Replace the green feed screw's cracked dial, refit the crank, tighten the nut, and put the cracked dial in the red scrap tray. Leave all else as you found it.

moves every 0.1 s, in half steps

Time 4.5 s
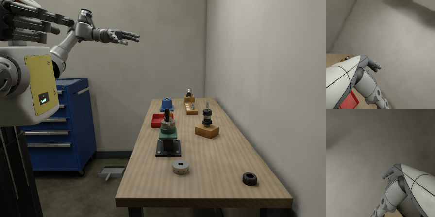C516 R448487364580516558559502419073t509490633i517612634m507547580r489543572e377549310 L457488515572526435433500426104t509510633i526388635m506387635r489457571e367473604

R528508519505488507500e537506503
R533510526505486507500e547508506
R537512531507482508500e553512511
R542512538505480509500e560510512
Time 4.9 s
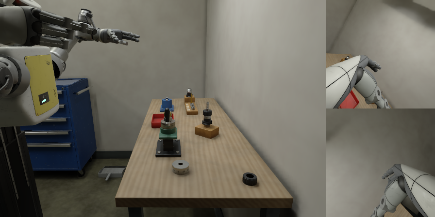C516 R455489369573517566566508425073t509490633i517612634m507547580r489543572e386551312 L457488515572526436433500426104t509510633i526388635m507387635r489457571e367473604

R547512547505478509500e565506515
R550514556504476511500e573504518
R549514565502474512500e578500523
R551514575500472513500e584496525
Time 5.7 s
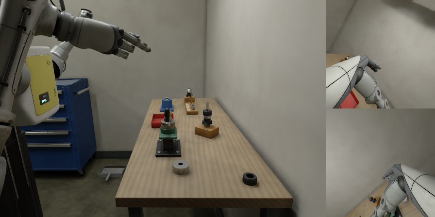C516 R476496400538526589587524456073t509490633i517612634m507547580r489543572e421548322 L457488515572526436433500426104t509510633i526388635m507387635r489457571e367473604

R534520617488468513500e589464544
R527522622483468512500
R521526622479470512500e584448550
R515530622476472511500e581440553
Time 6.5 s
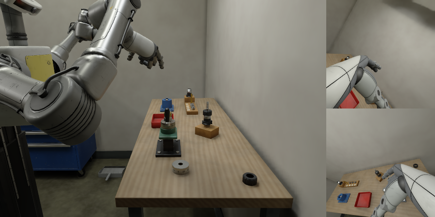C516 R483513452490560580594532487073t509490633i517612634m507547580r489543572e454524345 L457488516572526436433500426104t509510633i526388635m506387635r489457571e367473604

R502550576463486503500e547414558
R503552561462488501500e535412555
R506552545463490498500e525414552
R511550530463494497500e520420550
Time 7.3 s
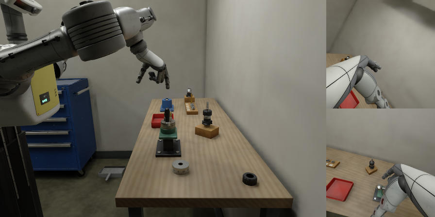C516 R489535467486593535596521481073t509490633i517612634m507547580r489543572e464488367 L457488516572526436433500426104t509510633i526388635m506387635r489457571e366473604

R530520476469504492500e494436536
R530514470473506491500e491442533
R529508468475506490500e489446529
R527502469478506491500e491454527
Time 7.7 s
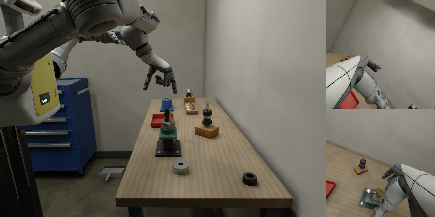C516 R496539460493599516596511475073t509490633i517612634m507547580r489543572e462475373 L457488516572526435433500426104t509510633i526388635m507387635r489457571e366473604

R525498470480506492500e490458525
R521498471482506492500e490464521
R518496474486504492500e491472516
R511496479490504495500e493480511
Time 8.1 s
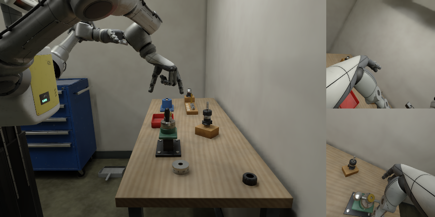C516 R501540455498600504595503470073t509490633i517612634m507547580r489543572e460467377 L457488516572526435433500426104t509510633i526388635m507387635r489457571e366473604

R507494485e496490508
R503496490497502499500e498494505
Re499498504
R497498499499500498500
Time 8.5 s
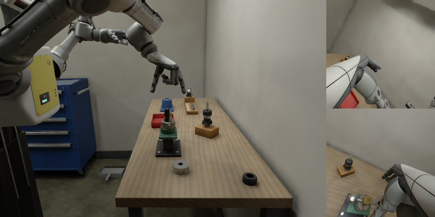C516 R503539452500600500595500468073t509490633i517612634m507547580r489543572e459465378 L457488516572526435433500426104t509510633i526388635m506387635r489457571e366473604

hold
hold
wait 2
R496498495
hold
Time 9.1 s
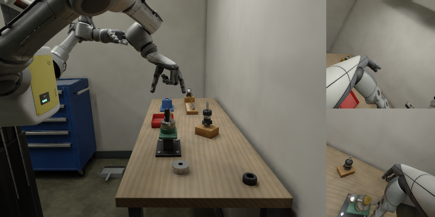C516 R503539452500600500595500469073t509490633i517612634m507547580r489543572e459465378 L457488516572526435433500426104t509510633i526388635m506387635r489457571e366473604

hold
hold
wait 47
Le507506502
hold
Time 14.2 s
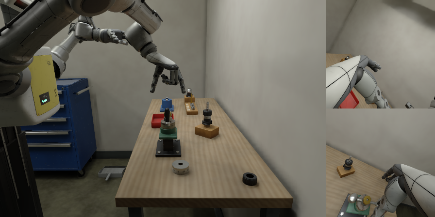C516 R503539452500600500595500469073t509490633i517612634m507547580r489543572e459465378 L457488516572526435433500426104t509510633i526388635m507387635r489457571e367473605

hold
R497498497500514500500t501504501i500492502 L497508510499510498500t501496501i500503501m500502500
R497498497500532500500t501508501i499489502 L496522523498524494500t501492501i500507501m500506500
R498498501500552500500t501510500i499487501 L490540544495538491500t502490500i500509500m500509500e396590536
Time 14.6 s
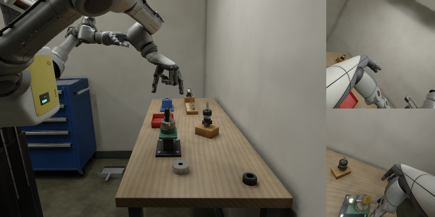C516 R503539451500600500591500458066t509494634i517605635m507547580r489543572e459465381 L457490517567525430427501431099t509506634i526391636m506390635r489457571e360479608

R497498503500564500500t502510500i500489500 L488550553494546489500t502490500i500510500m500510500e391604529
R496498501498550501500t501510500i500490500 L491540539495538491500t502490500i500509499m500511500
R499500498498530501500t502510500i500490500 L499524520499522496500t502490500i500510500m500511500
R501500491500518500500t502510500i500489500 L504516501502514499500t502490500i500510500m500511500
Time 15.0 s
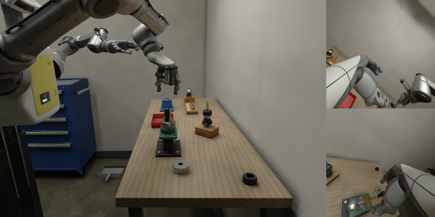C516 R503539453500600500569500428043t512509634i516589636m507547580r489543572e461465390 L455499526547520414412503453069t512491634i526406635m506406635r489457571e344493611

R498500490500516500500t502510500i500490500 L501516491503514501500t502490500i500510500m500510500
R497498497500516500500t502510500i500496500 L499516496500514500500t502490500i500511500m500511500e499494498
R497496503500516500500t500499500i500499500 L502512512499510498500t500495500i500502500m500503500e498502501
R497496503500516500500t500511498i501485497m500500499r500500498 L502512518499506498500t502477496i499511499m500511498r500500498e501534508
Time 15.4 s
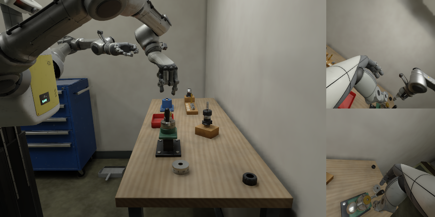C516 R503539452500600500560500420032t513516634i516582636m507547580r489543572e462466393 L456503526539520410408503460049t513481634i526416636m506416635r489457571e343493611

R497498499499516498500t500498500i500498500m500500501r500500499 L502512512502508499500t500501500i500502500m500502500r500500501e510566516
R499500496500514500500t500501500i500501500m500500501 L504512501502512499500t499500500i500502500m500502500r500500501
R499500496500514500500t500502500i500502500m500500501r500500501 L506514500500514500500t498509501m500498501r500500501
R498500494500516500500t501503500i500502500e500498517 L504516499500514500500i500499500
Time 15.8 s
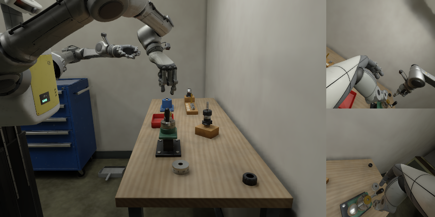C516 R503539452500600500552500415027t513519634i517579635m507547581r489543571e463466395 L457505528533521408406503467042t514478634i525419635m506419635r489457572e346508614

R497498497500524500500e498490529 L505522492504516501500
R497496499500544500500e494484547 L522542477514524503500
R497500499500560500500e492482560 L539560467520532508500
R501500497500566500500e494492560 L548566461524534508500
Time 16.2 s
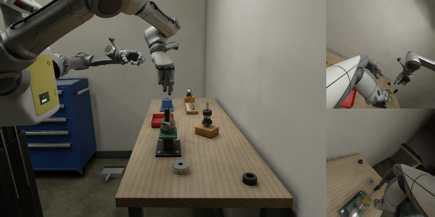C516 R503539452500600500518500402026t514522634i517580635m507547581r489543571e461463404 L462516523512530406401502488044t514480634i525419635m506419635r489457571e359520615

R501498497500570500500e498500552 L549568459527534505500e617546494
R498498494500572500500 L550570456529534504500e627562481
R497496497500578500500 L556576450533538503500e638560471
R497500497501588502500e519544518 L562586443539542501500e648554457
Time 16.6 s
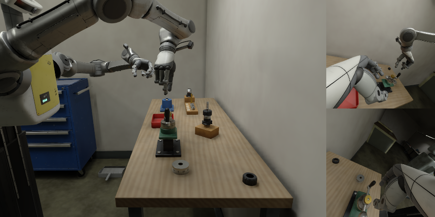C516 R503538452500600500470500405026t514522634i517580635m507547581r489543571e462465411 L472531515489547413401499512045t514480634i525419635m506419635r489457571e385531612

R499502496501592502500 L569588439533542498500
R499500496500592500500 L574582439526540495500
R496500495500592500500 L571568444511532494500
R494498496502592499500 L568550452496524495500
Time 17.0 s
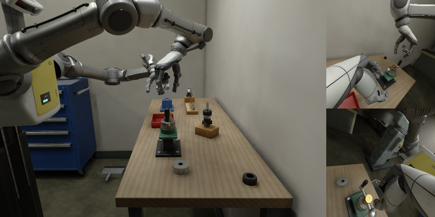C516 R503539452500600499411500453026t514522634i517580635m507547581r489543571e466473410 L488550502464561429410497543045t514480634i525419635m506419635r489457571e414543598

R494498496502594499500 L552534466490516497500
R497498497503594501500 L535520479491508499500e538542452
R497500497503592501500 L516508490496502499500e519526472
R494500496502592499500 Le508512486
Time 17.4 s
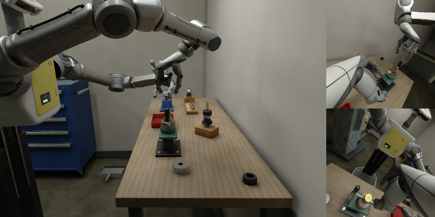C516 R503539452500600499401500512026t514522634i517580635m507547581r489543571e467476397 L495554498459557429413500550045t514480634i525419635m506419635r489457571e422552588

R494506496502586499500 L497498499
R496514495502572499500
R497526497502546499500 L499498498500500500500
R497532499504520499500
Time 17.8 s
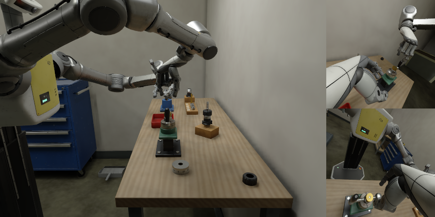C516 R503543452499600499421500561026t514522634i517580635m507547581r489543571e465474384 L495554498460557429413500549045t514480634i525419635m506419635r489457571e422552588

R497524499
R497508499502500499500
hold
hold
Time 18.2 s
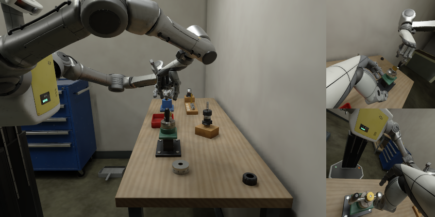C516 R503545452500600500421500562026t514522634i517580635m507547581r489543571e465476382 L495554498460557429413500549045t514480634i525419635m506419635r489457571e422552588

R497498497
hold
hold
L497496497
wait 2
